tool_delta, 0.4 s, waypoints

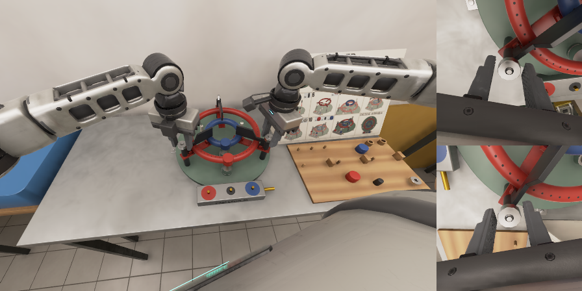R 154 372 325, 0 100 0, -35 0 94, 35. L -105 369 299, 0 100 0, 96 0 -27, 35. Base. Head -22 52. Camera 1341, 0 78 62, 100 0 0

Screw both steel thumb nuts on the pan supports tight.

R500500500500499403500 L500500501500500403500 B500500500
